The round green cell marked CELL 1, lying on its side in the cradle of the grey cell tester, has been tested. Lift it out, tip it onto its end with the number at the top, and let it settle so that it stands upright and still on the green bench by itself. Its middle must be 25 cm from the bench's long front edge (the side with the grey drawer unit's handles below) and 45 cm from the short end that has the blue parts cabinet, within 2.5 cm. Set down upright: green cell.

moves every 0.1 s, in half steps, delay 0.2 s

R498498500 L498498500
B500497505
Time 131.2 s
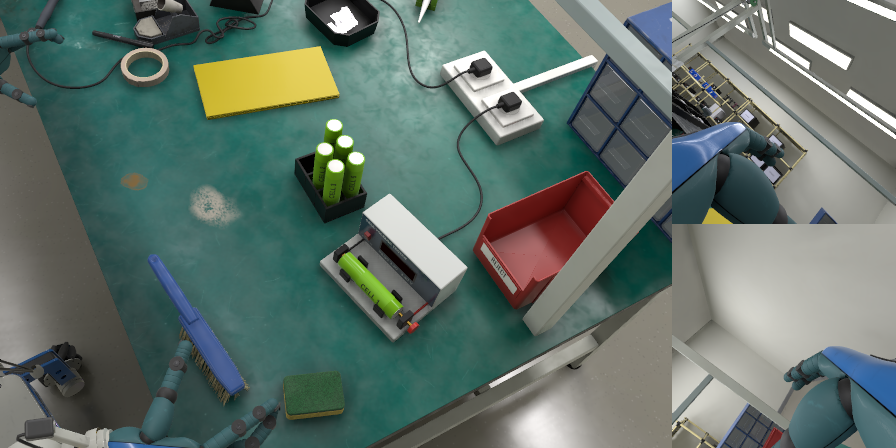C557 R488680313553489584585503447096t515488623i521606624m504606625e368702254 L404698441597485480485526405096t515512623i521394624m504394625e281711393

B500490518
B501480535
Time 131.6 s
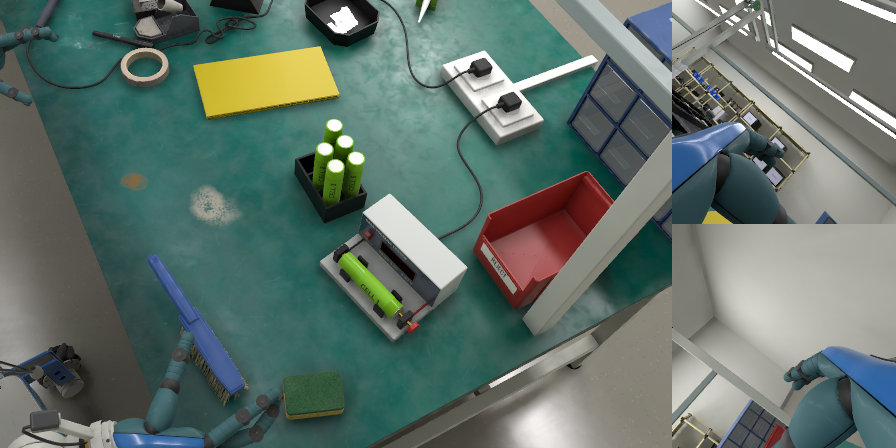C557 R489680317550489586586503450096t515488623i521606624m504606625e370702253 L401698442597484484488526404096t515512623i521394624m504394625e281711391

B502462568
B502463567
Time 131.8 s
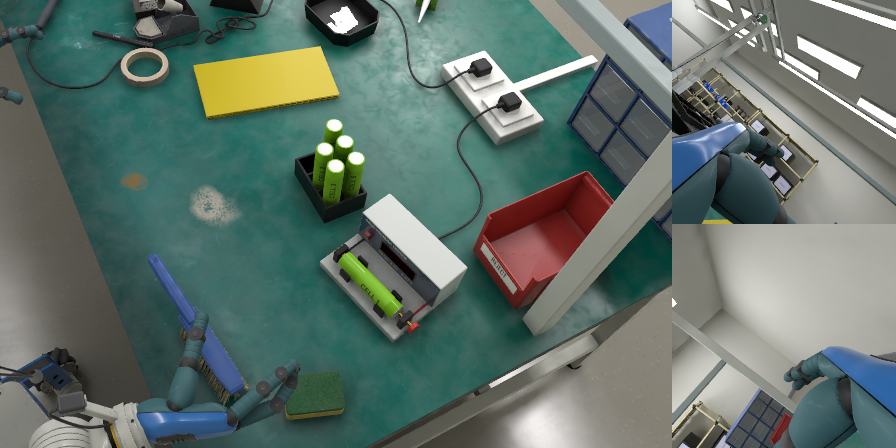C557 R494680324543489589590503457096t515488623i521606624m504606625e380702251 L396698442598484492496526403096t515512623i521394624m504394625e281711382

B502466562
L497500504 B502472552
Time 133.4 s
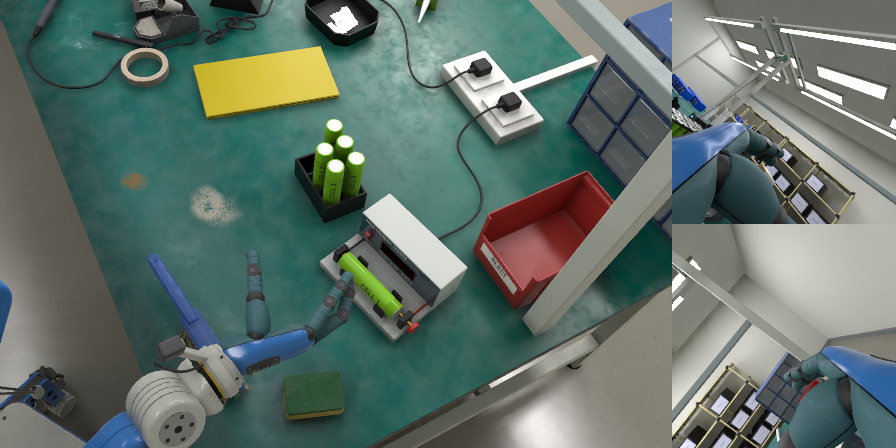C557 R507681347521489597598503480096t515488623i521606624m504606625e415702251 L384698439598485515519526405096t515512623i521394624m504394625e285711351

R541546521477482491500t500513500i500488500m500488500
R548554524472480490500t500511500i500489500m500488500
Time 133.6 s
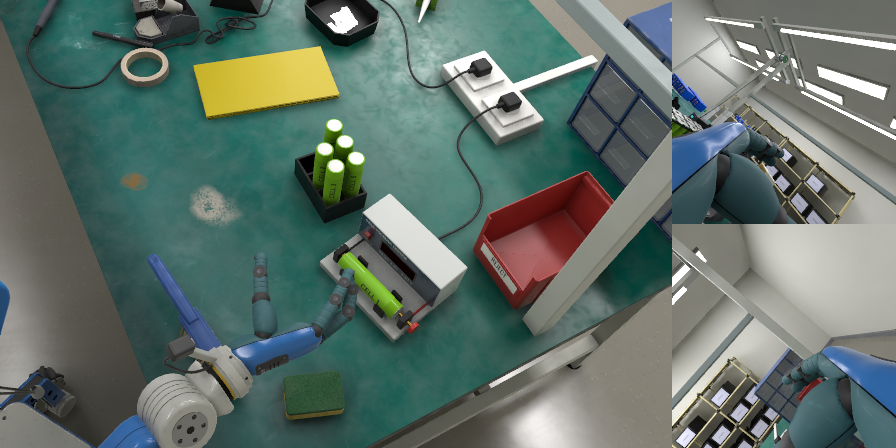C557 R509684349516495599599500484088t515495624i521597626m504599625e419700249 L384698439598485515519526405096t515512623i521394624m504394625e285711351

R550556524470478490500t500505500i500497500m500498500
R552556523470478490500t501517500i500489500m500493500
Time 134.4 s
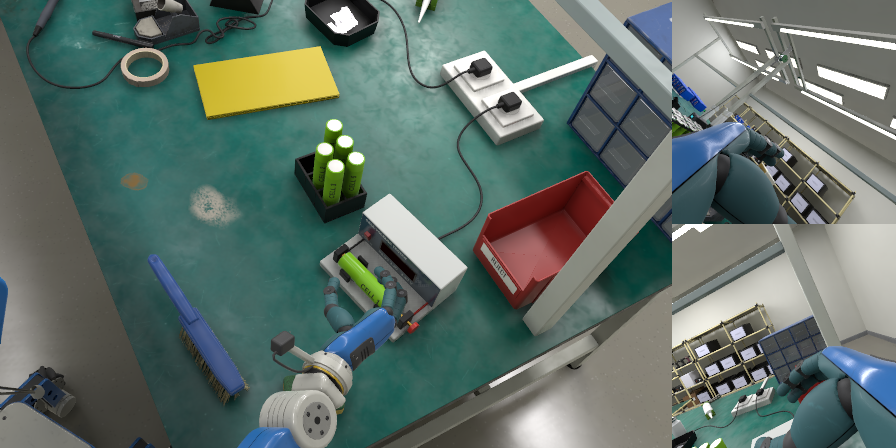C557 R529710360487535593597484519054t515514624i521582625m504584625e461680246 L384698439598485515519526405096t515512623i521394624m504394625e285711351

R542560527468478488500
R540560529468478488500
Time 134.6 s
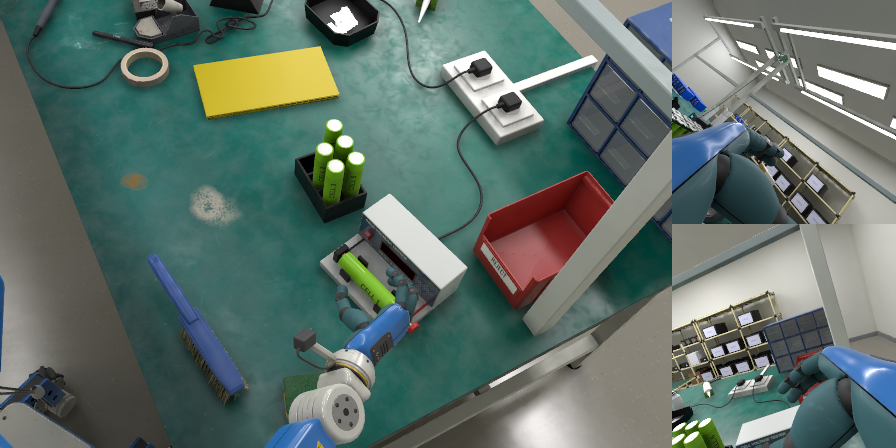C557 R534718362482545587594482529060t515510625i521584626m504584625e470675251 L384698439598485515519526405096t515512623i521394624m504394625e285711351

R536562529468478488500e559478577
R532564530468478488500
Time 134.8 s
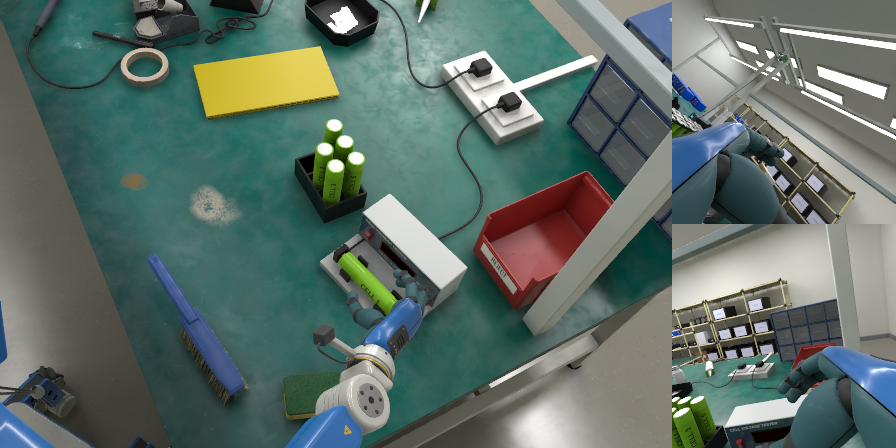C557 R539725365477555580591482538060t515509625i521584626m504584625e479670257 L384698439598485515519526405096t515512623i521394624m504394625e285711351

R526566529470478488500
R516562528472480488500
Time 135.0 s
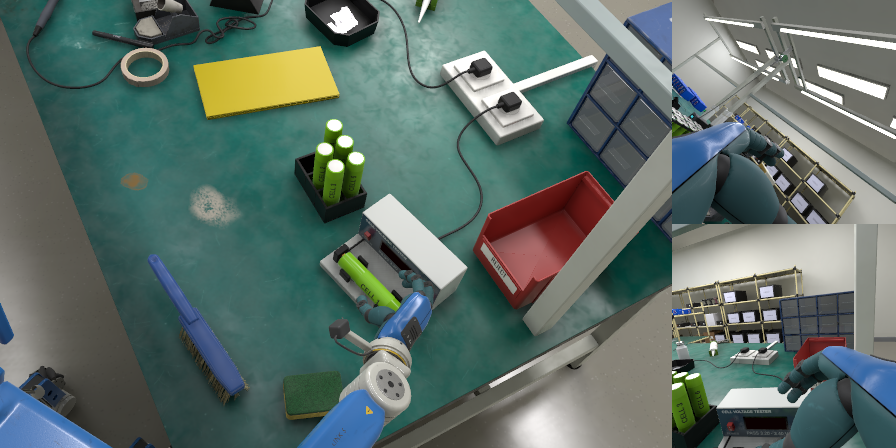C557 R543732367473565571586483548060t515509625i521584626m504584625e485668265 L384698439598485515519526405096t515512623i521394624m504394625e285711351

R506556529474482489500
R499544524479486493500
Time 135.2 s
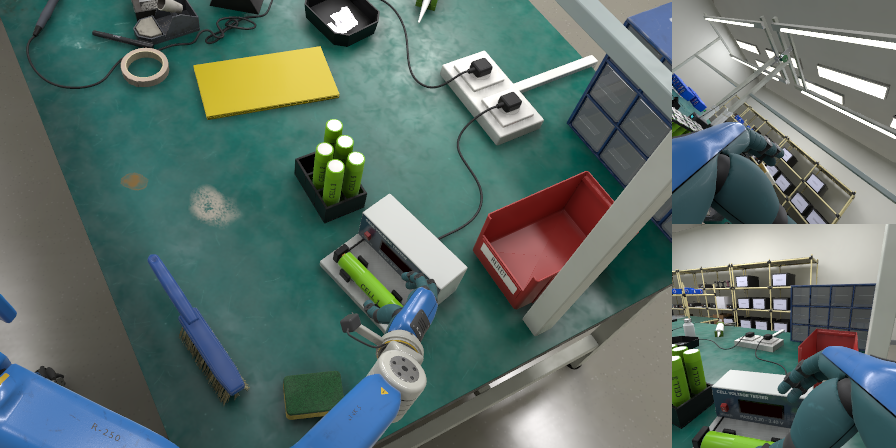C557 R545740370471573562581485556060t515509625i521584626m504584625e489668274 L384698439598485515519526405096t515512623i521394624m504394625e285711351

R494530519483490494500
R493516509
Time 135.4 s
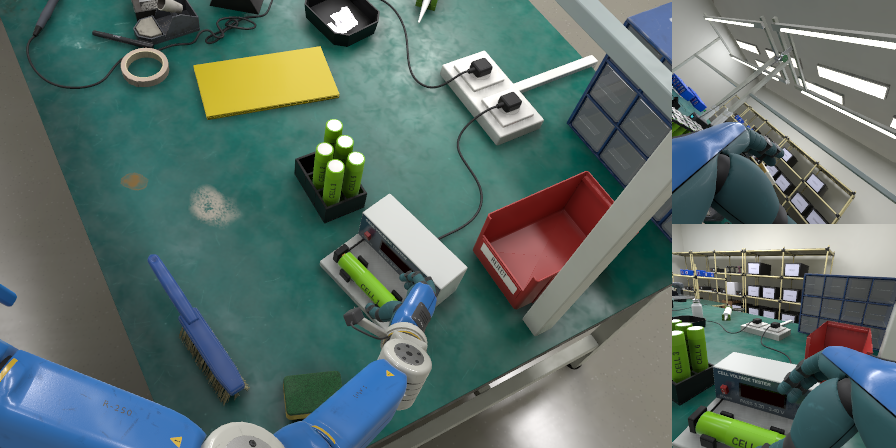C557 R546746373470579553577487562060t515509625i521584626m504584625e492668282 L385698439598485515519526405096t515512623i521394624m504394625e285711351

R496502503496498499500
hold
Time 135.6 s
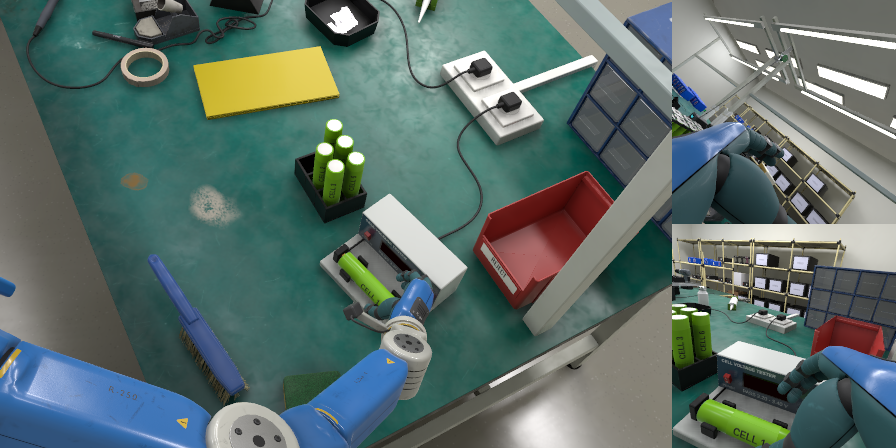C557 R546749375469582548575490565060t515509625i521584626m504584625e493669287 L384698439598485515519526405096t515512623i521394624m504394625e285711351

hold
hold
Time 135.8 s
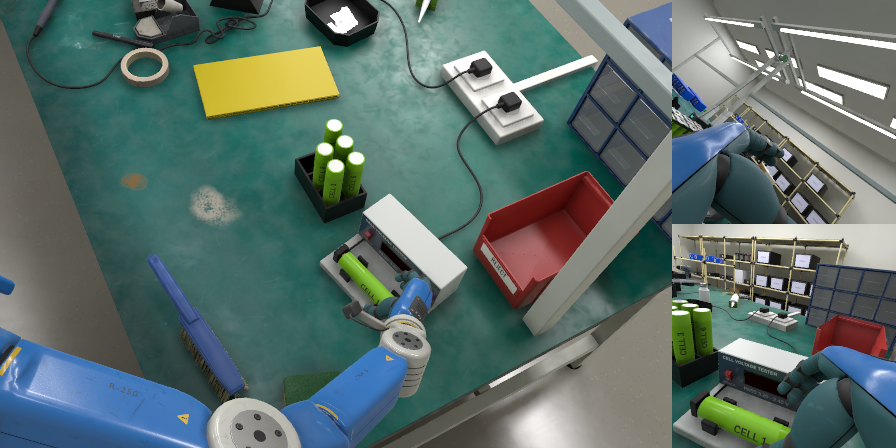C557 R546750375469583547575490566060t515509625i521584626m504584625e493669288 L384698439598485515519526405096t515512623i521394624m504394625e285711351

hold
R496494499
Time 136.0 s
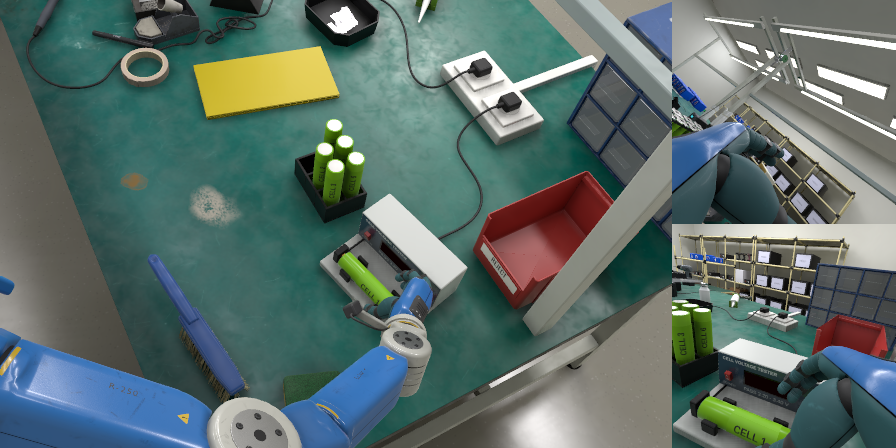C557 R546750375469583547575490566060t515509625i521584626m504584625e493668288 L384698439598485515519526405096t515512623i521394624m504394625e285711351

R494494499
hold
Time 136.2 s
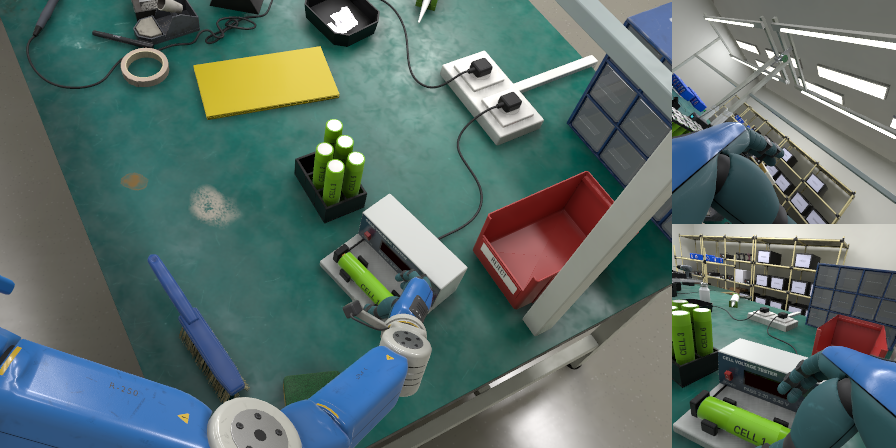C557 R546750375469583547575490566060t515509625i521584626m504584625e493668288 L384698439598485515519526405096t515512623i521394624m504394625e285711351

hold
hold
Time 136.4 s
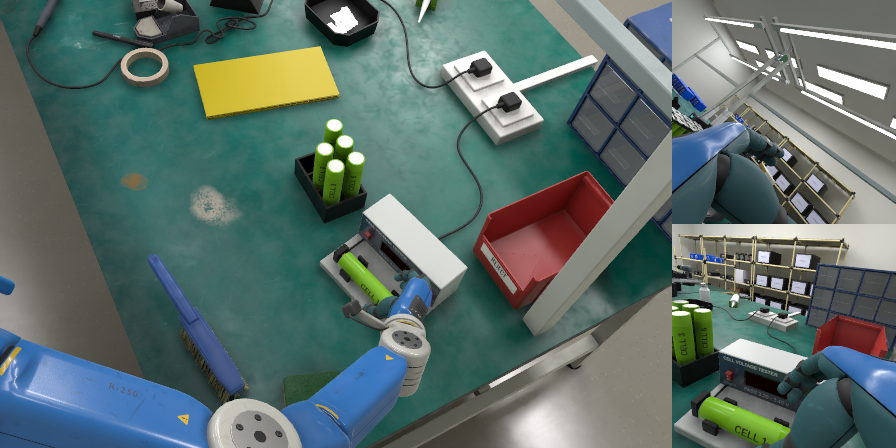C557 R545749375469583547575490566060t515509625i521584626m504584625e493668287 L384698439598485515519526405096t515512623i521394624m504394625e285711351

R496510513t501504500i500496500m500495500
R492526527502500500500
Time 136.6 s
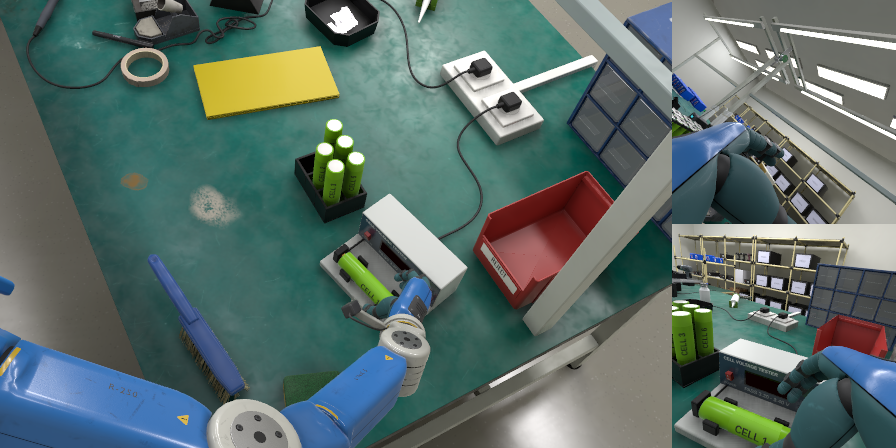C557 R545749375469583547575490566060t515509625i521584626m504584625e493668287 L384698439598485515519526405096t515512623i521394624m504394625e285711351

R489540538t500504500i500496500m500495500
R487546542t500504500i500496500m500496500
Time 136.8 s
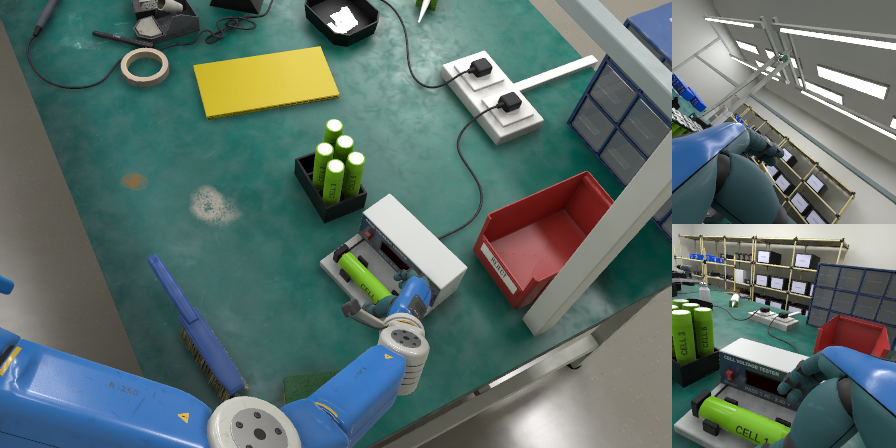C557 R545751376469582547575490566057t515511625i521583626m504582625e493669288 L384698439598485515519526405096t515512623i521394624m504394625e285711351

R485546538500500498500t500502500i500498500m500499500
R486538530t501511499i500493499m500496499
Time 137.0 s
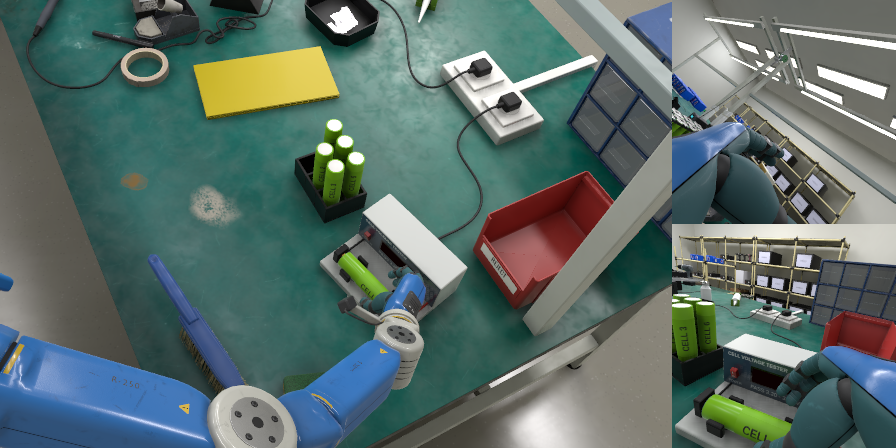C557 R544756380469582548575490566052t515513625i521580626m504579625e492673293 L384698439598485515519526405096t515512623i521394624m504394625e285711351

R489526520t500503500i500497500m500498500
R489516511t500510498i500492499m500496499
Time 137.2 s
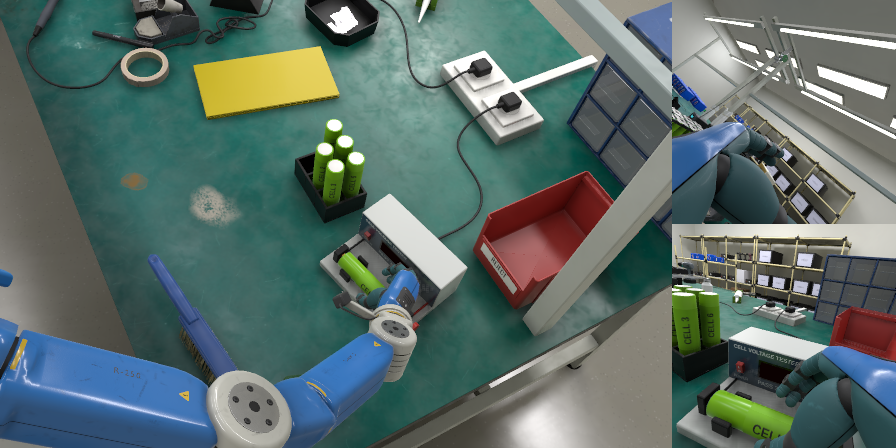C557 R543761384469582548575489566049t515515625i521579626m504578625e491678298 L384698439598485515519526405096t515512623i521394624m504394625e285711351

R493508505t499496500i500502500m500501500
hold
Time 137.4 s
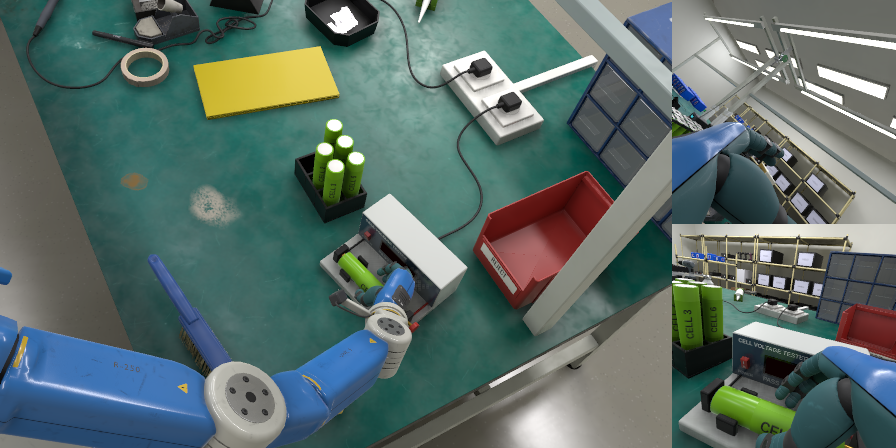C557 R542764386470582548574489566041t516520624i521575625m504576625e489681301 L384698439598485515519526405096t515512623i521394624m504394625e285711351

Rt500494501
hold
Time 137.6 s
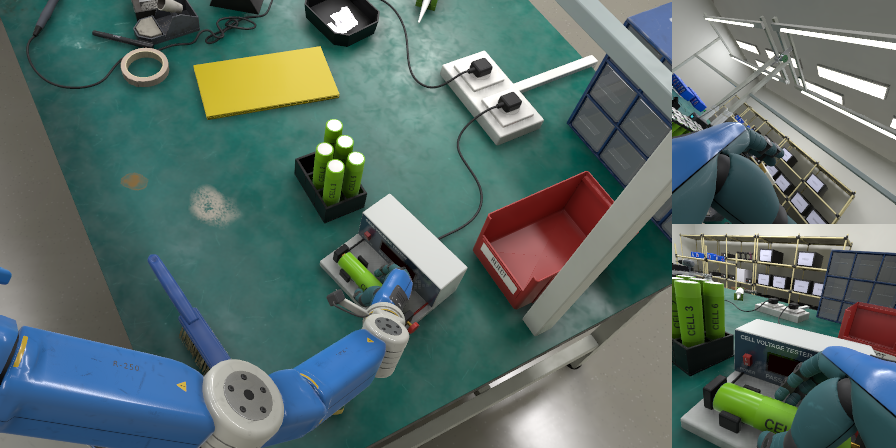C557 R541765387470582548575489566040t515520624i521574625m504575625e488682303 L384698439598485515519526405096t515512623i521394624m504394625e285711351

hold
hold
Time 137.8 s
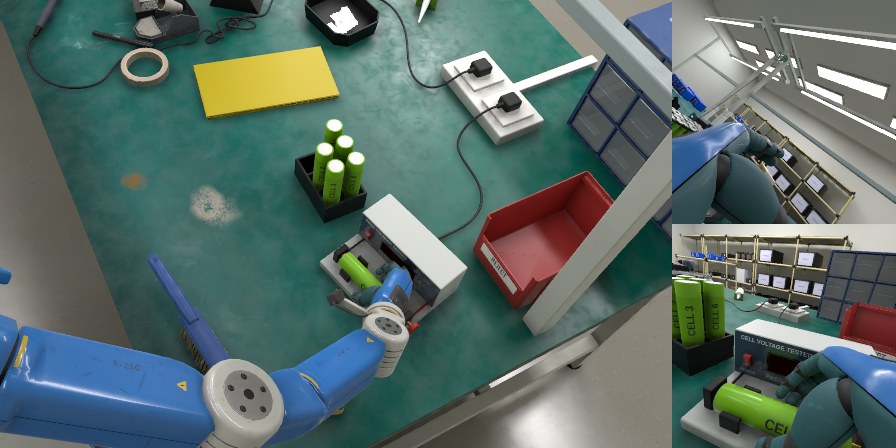C557 R541765387470582548575489566045t515517624i521577625m504577625e488682303 L384698439598485515519526405096t515512623i521394624m504394625e285711351

Rt500506500i500495500m500496500
hold
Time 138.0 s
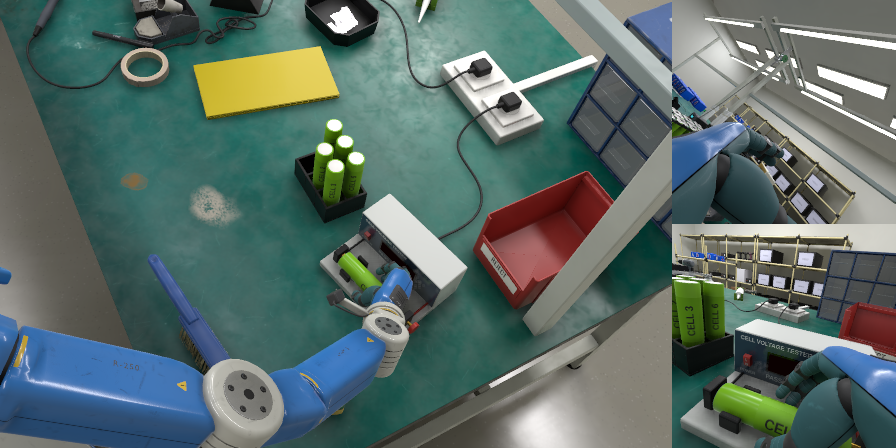C557 R541765387470582548575489566046t515516625i521577625m504577625e488682303 L384698439598485515519526405096t515512623i521394624m504394625e285711351

Rt500506500m500496500
Rt500505500i500496500m500496500
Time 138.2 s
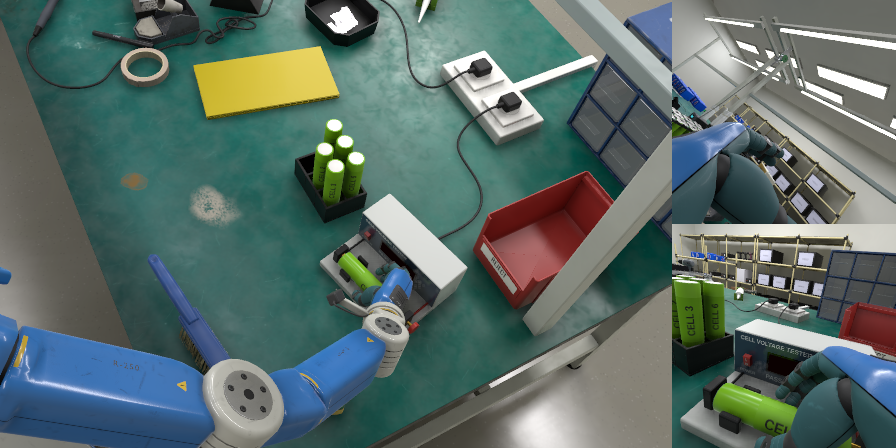C557 R541765387470582548575489566041t515519625i521574625m504575625e489682303 L384698439598485515519526405096t515512623i521394624m504394625e285711351

Rt500504500i500496500m500496500
Rt500504500i500496500m500496500
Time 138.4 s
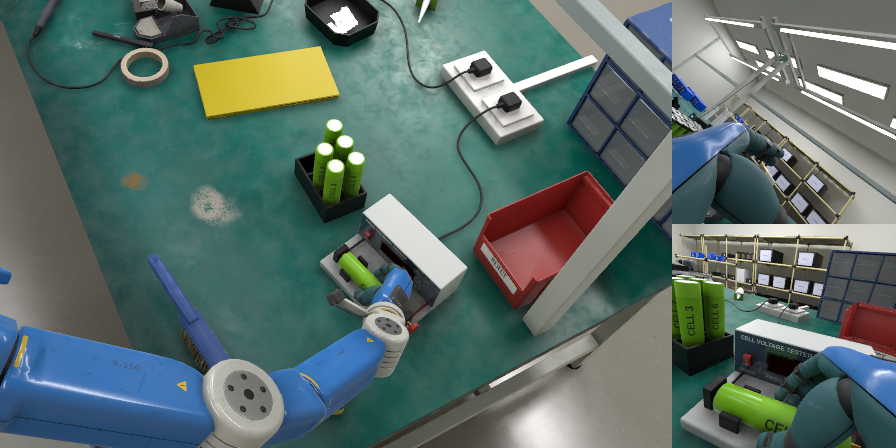C557 R541765387470582548575489566035t515522625i521572625m504573625e488682303 L384698439598485515519526405096t515512623i521394624m504394625e285711351

Rt500505500i500496500m500496500
Rt500500499i500501500m500499500
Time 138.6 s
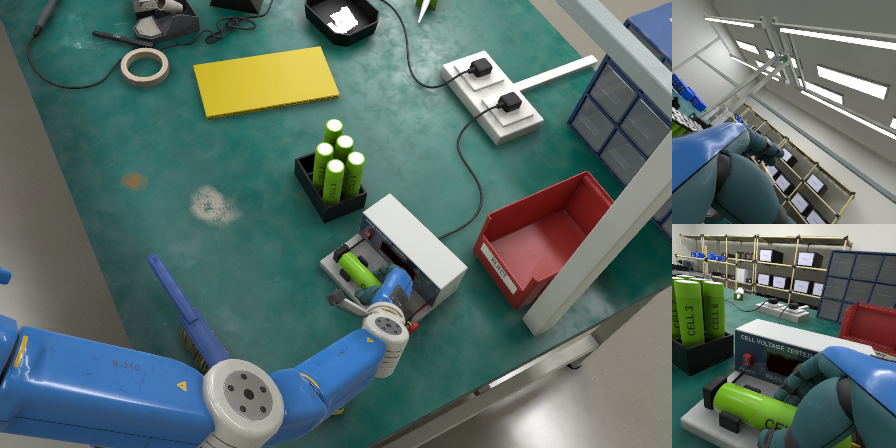C557 R541765387470582548575489566031t515524625i521570625m504570625e488682303 L384698439598485515519526405096t515512623i521394624m504394625e285711351

R498496498t500507498i500496499
Rt501514497i500492498m500497499
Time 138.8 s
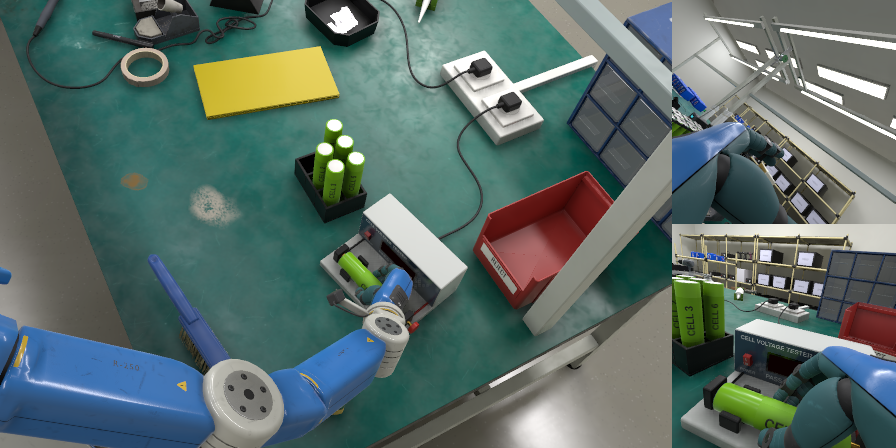C557 R541765387470582548575489566029t515525625i521569626m504569625e488682303 L384698439598485515519526405096t515512623i521394624m504394625e285711351

Rt501519495i499488497m500494498
Rt501517495
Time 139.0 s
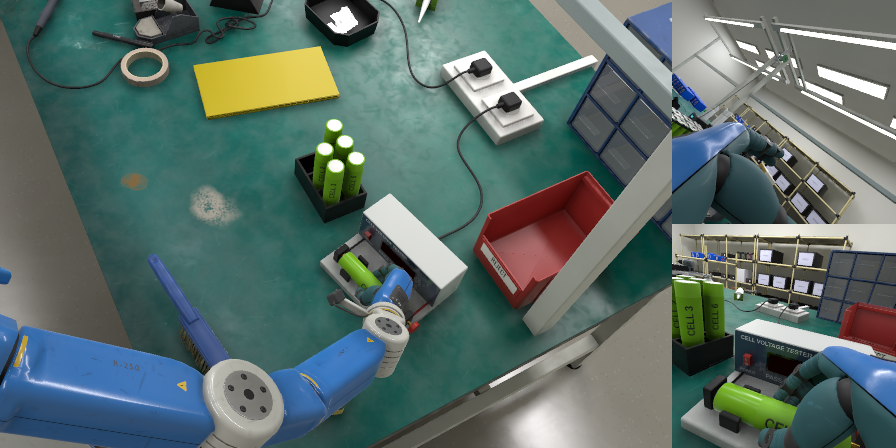C557 R541765387470582548575489566029t515526624i521569625m504569625e488682303 L384698439598485515519526405096t515512623i521394624m504394625e285711351

Rt501517495i499487497m500493498
hold
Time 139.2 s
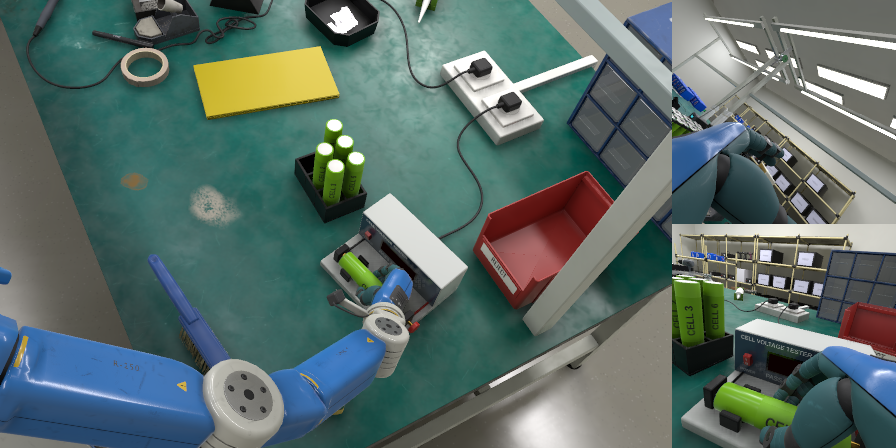C557 R541765387470582548575489566027t515527624i521569625m504569625e488682303 L384698439598485515519526405096t515512623i521394624m504394625e285711351

hold
R498472500
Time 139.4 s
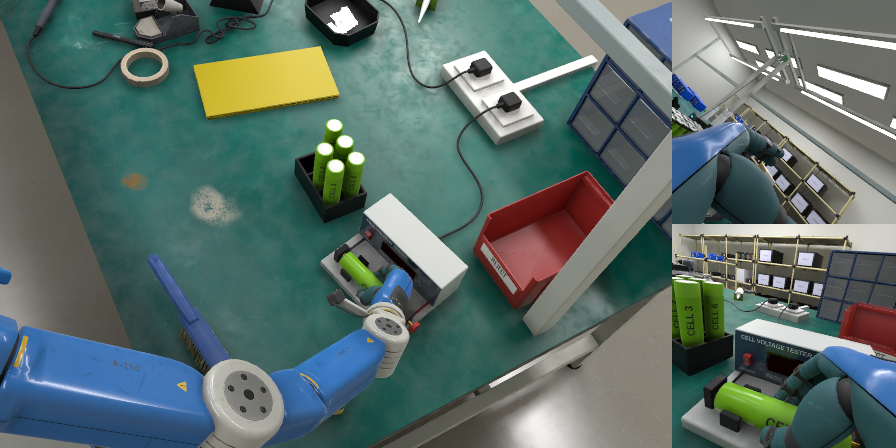C557 R541765387470582548575489566027t515528624i521569625m504569625e488682303 L384698439598485515519526405096t515512623i521394624m504394625e285711351

R496448501498500498500
R488426502492498489500
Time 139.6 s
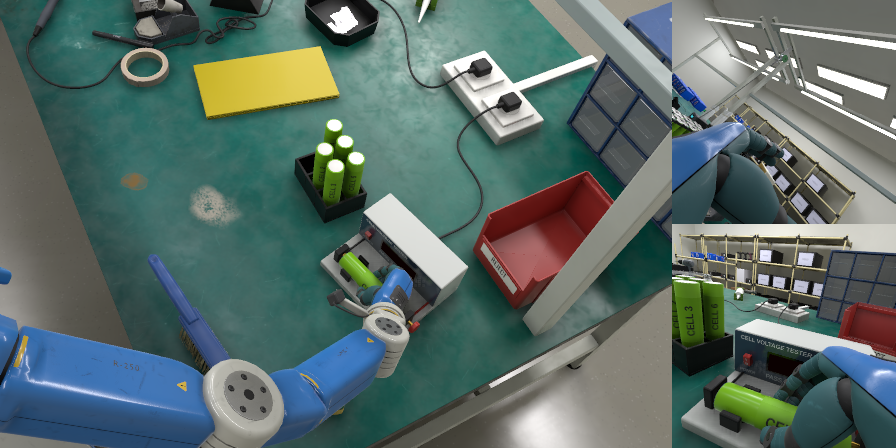C557 R541765387470582548575489566027t515527624i521569625m504569625e488682303 L384698439598485515519526405096t515512623i521394624m504394625e285711351

R480418503485494482500
R471422508483494478500
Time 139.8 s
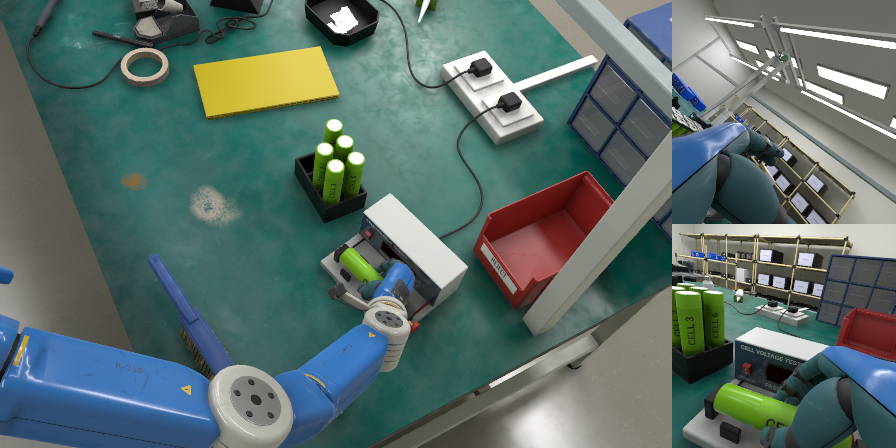C557 R541759387471583547574489566027t515527624i521568625m504569625e491678299 L385698439598485515519526405096t515512623i521394624m504394625e285711351

R467434512483494476500
R461444513483494476500
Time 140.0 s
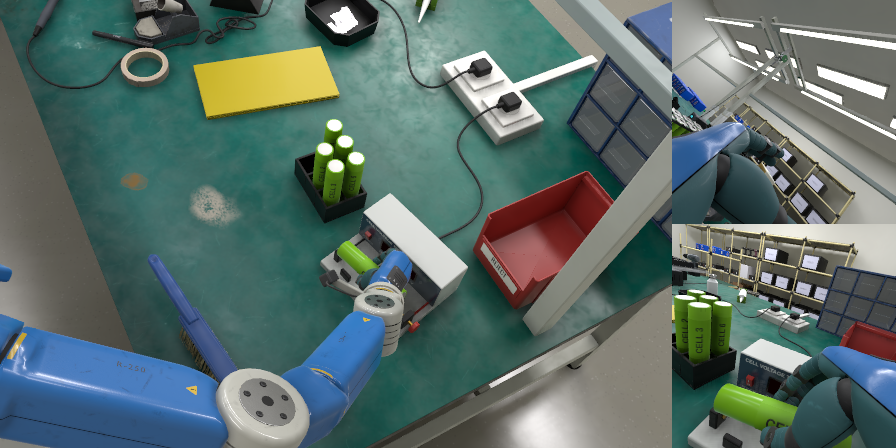C557 R539751387476588541572488568027t515527624i521568625m504569625e495668295 L385698439598485515519526405096t515512623i521394624m504394625e285711351

R461448513481494476500
R457454512481494476500e513404549
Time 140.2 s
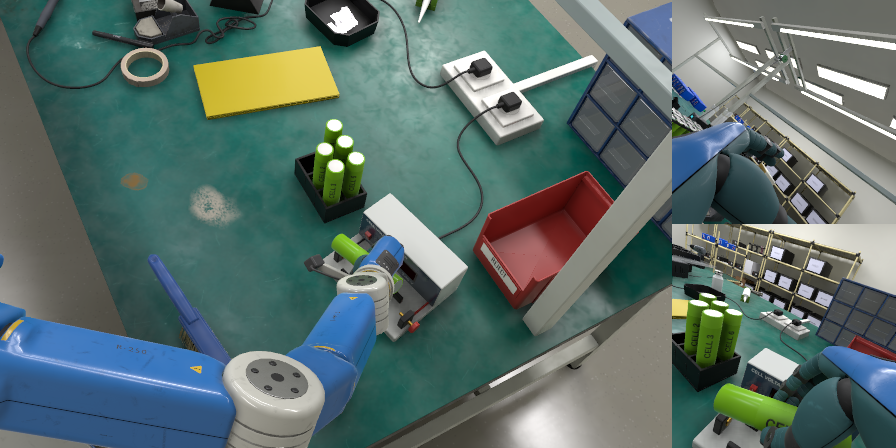C557 R536746388484592535569485570027t515527624i521568625m504569625e499656296 L384698439598485515519526405096t515512623i521394624m504394625e285711351

R448456517478494475500e505422550 Le500502498
R436460523476494473500e499432555
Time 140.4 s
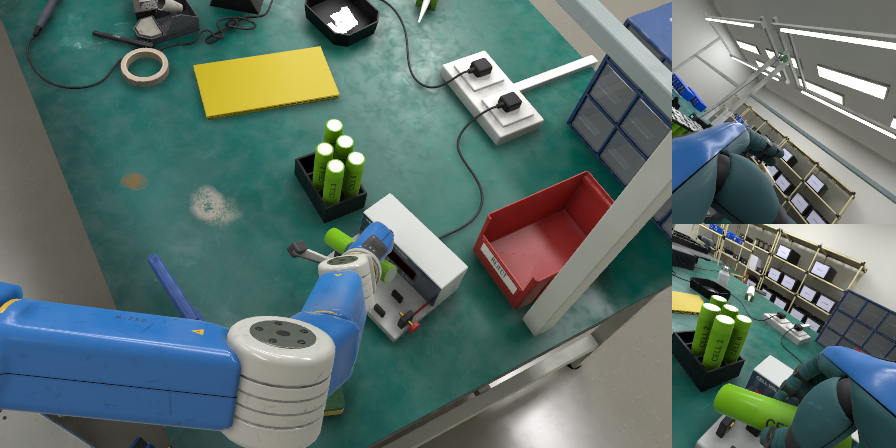C557 R532741390491595529567484573027t515527624i521568625m504569625e501644300 L384698439598485515519526405096t515512623i521394624m504394625e285711351

R429464530474492469500e495442571
R430472532474492469500
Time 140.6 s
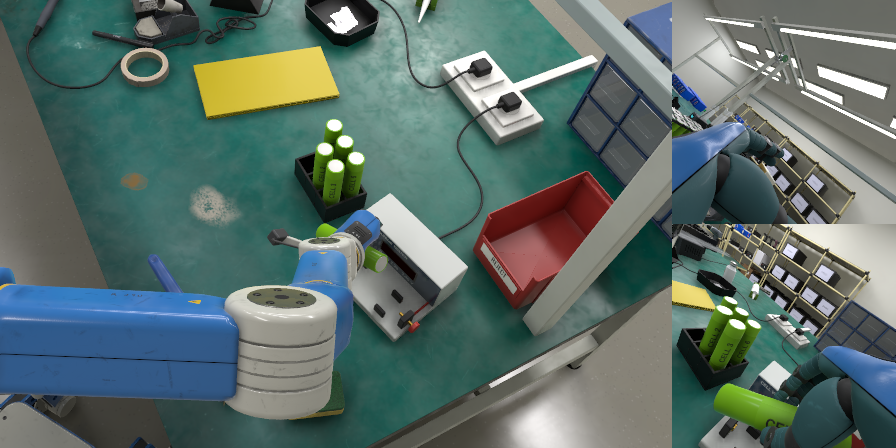C557 R527737391500598521564484575027t515527624i521568625m504569625e501636305 L384698439598485515519526405096t515512623i521394624m504394625e285711351

R428478534474492469500
R424484536474492469500e489494570
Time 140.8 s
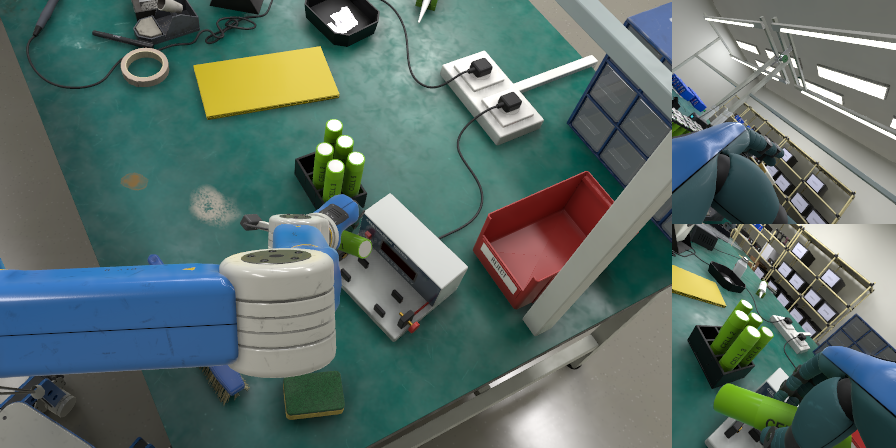C557 R521734394511599512560484578027t515527624i521568625m504569625e501630311 L384698439598485515519526405096t515512623i521394624m504394625e285711351

R424490534476492469500
R424498534476492469500
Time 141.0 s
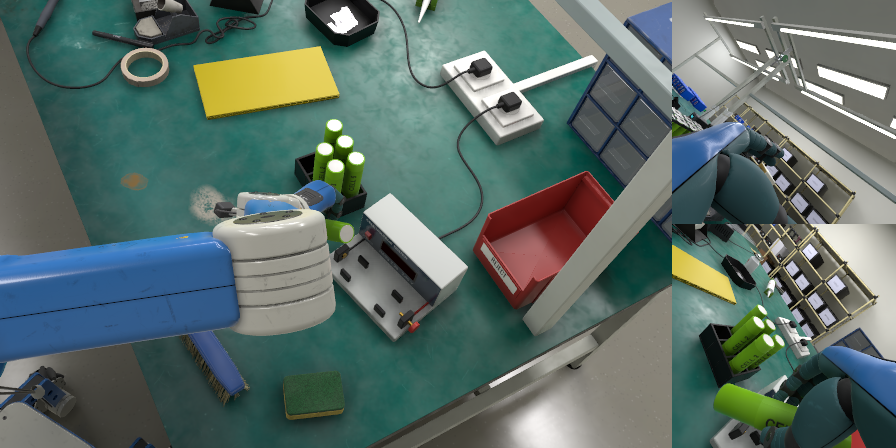C557 R514733397521598504556485581027t515527624i521568625m504569625e500627319 L384698439598485515519526405096t515512623i521394624m504394625e285711351

R426502536476494469500
R426510534476494469500e456520611
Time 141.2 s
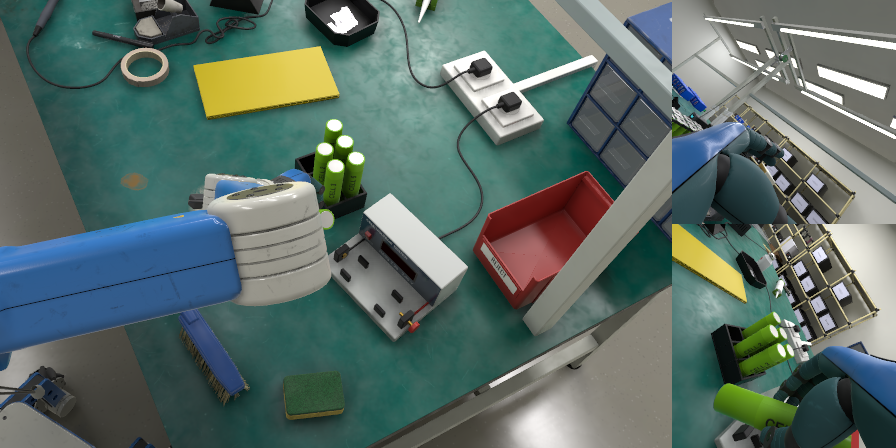C557 R507732400532595496552486584027t515527624i521568625m504569625e499627326 L384698439598485515519526405096t515512623i521394624m504394625e285712351

R428518534476494469500
R432524533476492469500
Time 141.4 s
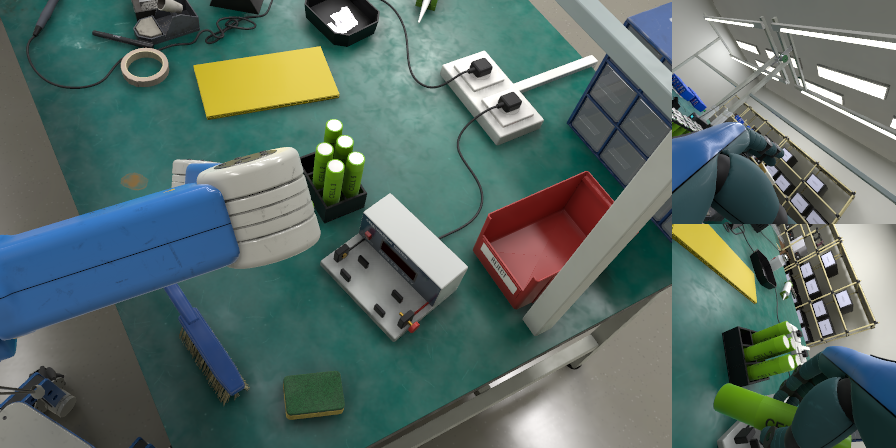C557 R500733404542590488549488586027t515527624i521568625m504569625e496629337 L384698439598485515519526405096t515512623i521394624m504394625e285712351

R437534531476492471500
R441542528476494471500
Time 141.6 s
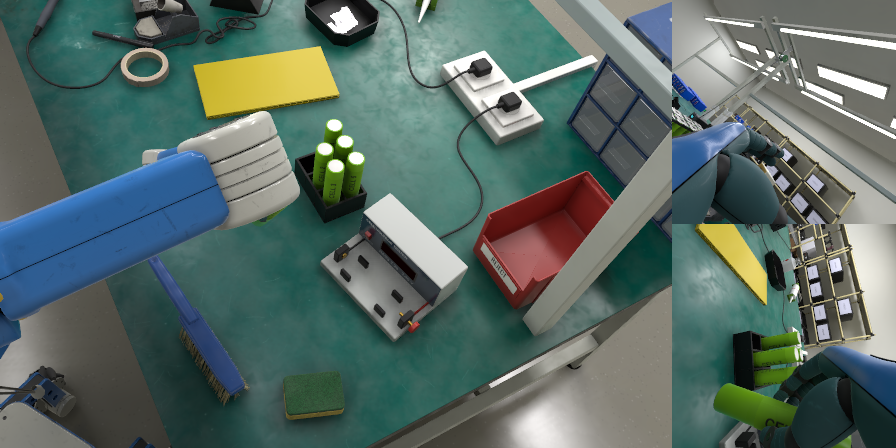C557 R493736407553583482546491588027t515527624i521568625m504569625e490632348 L384698439598485515519526405096t515512623i521394624m504394625e285712351

R452548520476494471500e427562572
R464550515480494474500e429564558
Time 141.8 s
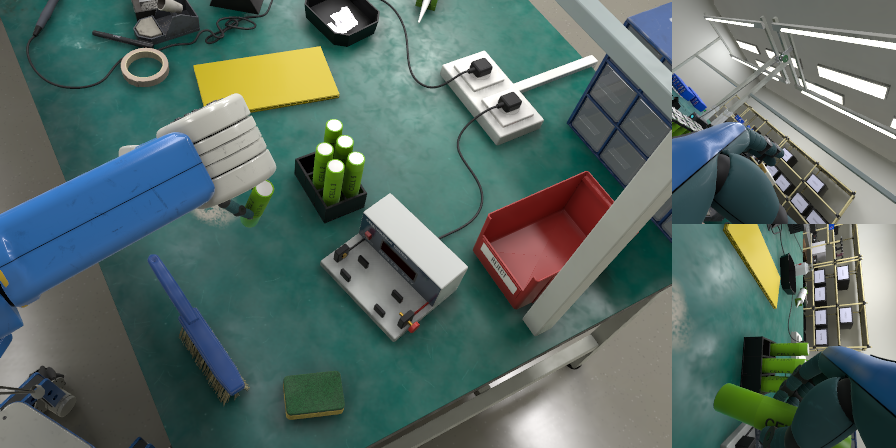C557 R487740410562575476542494590027t515527624i521568625m504569625e484637358 L384698439598485515519526405096t515512623i521394624m504394625e285712351

R477548509485496482500
R484544504490496489500
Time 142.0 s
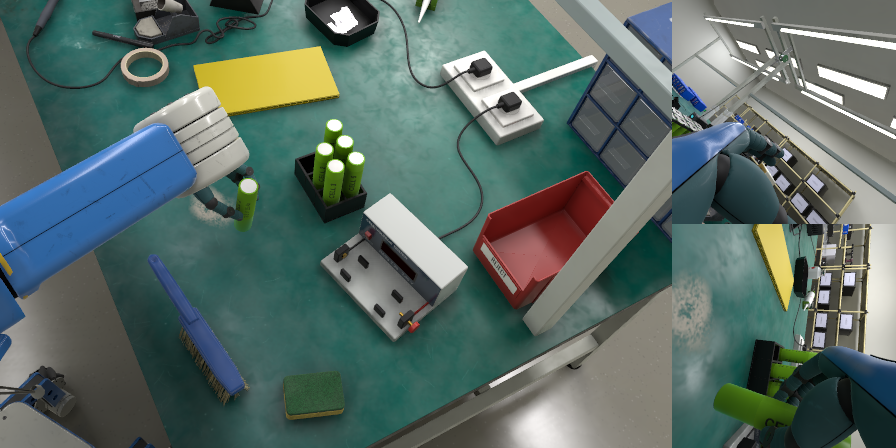C557 R482745412570566471540497592026t515527624i521568625m504569625e476644366 L384698439598485515519526405096t515512623i521394624m504394625e285712351

R494528499
R498510498500498498500
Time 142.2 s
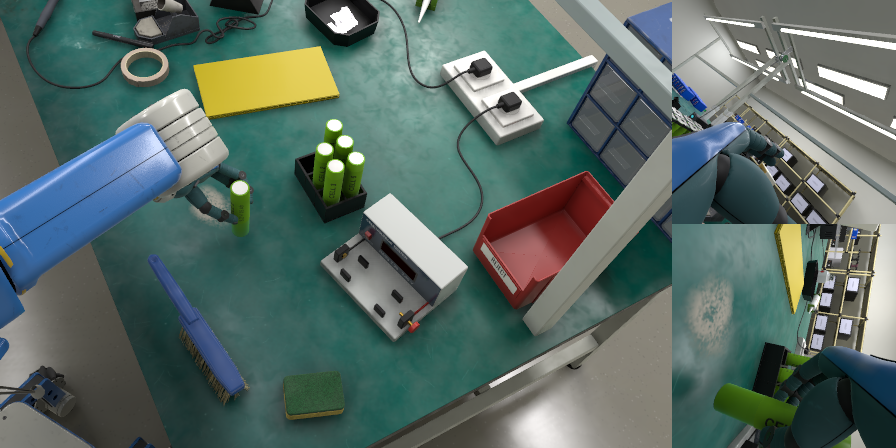C557 R480750413574560469539500592026t515527624i521568625m504569625e470651370 L384698439598485515519526405096t515512623i521394624m504394625e285712351

hold
hold
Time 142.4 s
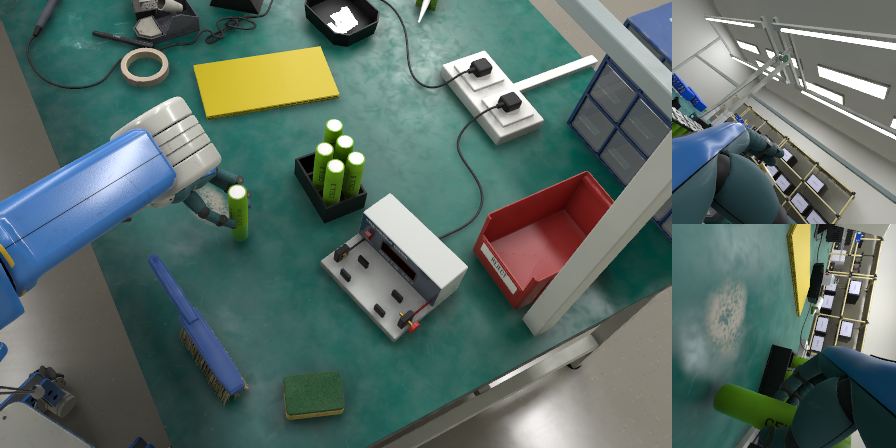C557 R480753413575558469538500593026t515527624i521568625m504568625e467655370 L384698439598485515519526405096t515512623i521394624m504394625e285712351

hold
hold
